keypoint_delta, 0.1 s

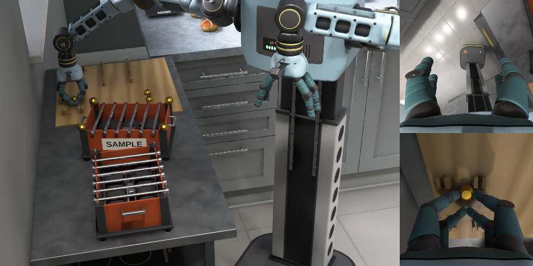R -467 934 1804, 0 100 0, 98 0 17, 20, tips 19 -18 130, 19 18 131, -19 7 130, -19 -6 130. L 180 664 1225, 0 100 0, -87 0 49, 112, tips 19 66 131, 19 -66 131, -19 -66 131, -19 66 131. Base. Camera 960, -2 51 86, 100 4 0

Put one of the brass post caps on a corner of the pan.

R513465482514501501485501499t500503500i500495499m500497499r500502499 L501500500499500500499500500 B500500500
